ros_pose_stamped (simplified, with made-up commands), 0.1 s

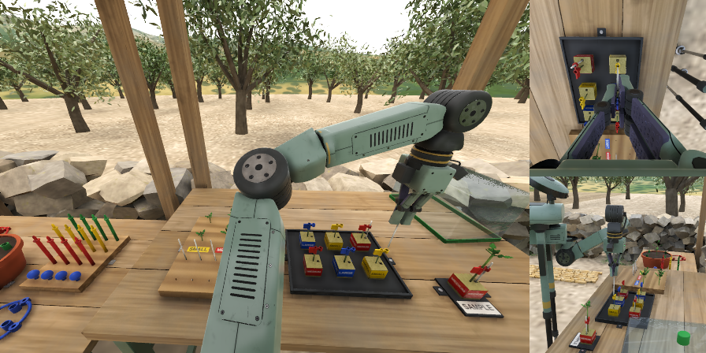R 442 -461 193, 1 3 -100, -92 39 0, 2. Base. Camera 241 -32 478, 83 -32 -46, -35 -94 0
pose: {position: {x: 0.4417, y: -0.4612, z: 0.1927}, orientation: {x: -0.552, y: 0.834, z: 0.009, w: 0.014}}
gripper: {position: 0.0019}
base: {forward: 0.0000, left: 0.0000, turn_left: 0.000}

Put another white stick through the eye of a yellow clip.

pose: {position: {x: 0.4421, y: -0.4603, z: 0.1867}, orientation: {x: -0.552, y: 0.834, z: 0.007, w: 0.011}}
gripper: {position: 0.0000}
base: {forward: -0.0001, left: 0.0003, turn_left: 0.000}
